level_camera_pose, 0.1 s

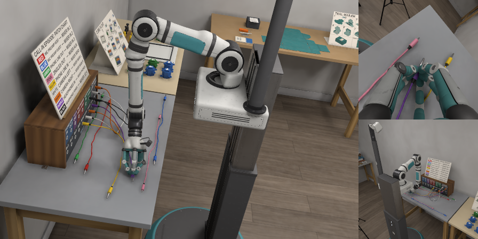R -48 1140 1291, 6 74 -67, -97 21 14, 10, tips 0 -12 145, 12 -4 145, 5 8 145, -6 16 146, -13 -8 147. Camera 1169, 7 55 83, 99 -13 0
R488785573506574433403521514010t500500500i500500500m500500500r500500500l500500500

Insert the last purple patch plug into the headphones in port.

R487781573505573432403521515000t500501500i499501499m500500499r500493497l504506497
